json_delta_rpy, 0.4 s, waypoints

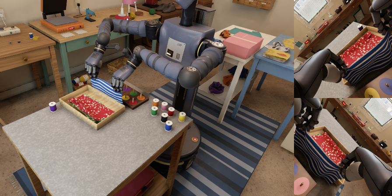R 534 -229 899, 13 6 -99, 92 37 14, 0, tips 15 43 122, 20 57 126, 4 56 125, -12 50 122, -27 52 110. L 516 -52 900, 14 -1 -99, -99 7 -14, 0, tips 16 -45 122, 21 -58 125, 4 -56 124, -13 -52 122, -27 -53 109. Base. Camera 1101 669 1525, -61 -53 -59, -69 72 7

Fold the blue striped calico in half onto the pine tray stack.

{"right": {"position": {"x": 24.8, "y": 3.1, "z": -10.0}, "thumb": {"thumb_x": 2.3, "thumb_y": 15.5, "thumb_z": -6.7}, "index": {"index_x": 0.0, "index_y": -14.5, "index_z": -5.6}, "middle": {"middle_x": 0.9, "middle_y": -4.0, "middle_z": -2.1}, "ring": {"ring_x": 0.0, "ring_y": 0.4, "ring_z": 0.0}, "little": {"little_x": -0.1, "little_y": 0.9, "little_z": 0.0}}, "left": {"position": {"x": 24.8, "y": 3.1, "z": -10.0}, "rotation": {"roll": 0.0, "pitch": -0.1, "yaw": 0.0}, "thumb": {"thumb_x": 2.1, "thumb_y": -13.9, "thumb_z": -6.1}, "index": {"index_x": -0.8, "index_y": 12.1, "index_z": -4.4}, "middle": {"middle_x": 0.3, "middle_y": 4.8, "middle_z": -2.1}, "ring": {"ring_x": 0.0, "ring_y": 0.1, "ring_z": 0.0}, "little": {"little_x": 0.4, "little_y": -0.7, "little_z": 0.0}}}
